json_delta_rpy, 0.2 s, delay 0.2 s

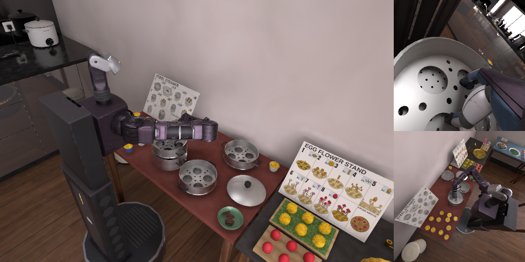R 348 -80 110, -1 -1 -100, -57 82 -1, 45, tips 13 11 104, 19 71 106, 6 67 105, -9 35 47, -18 35 43. Base. Camera -387 -862 1044, 62 50 -61, 65 -76 4

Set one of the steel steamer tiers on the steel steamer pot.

{"arm": {"position": {"x": 0.0, "y": 0.2, "z": -4.5}, "grip": 0.38}}
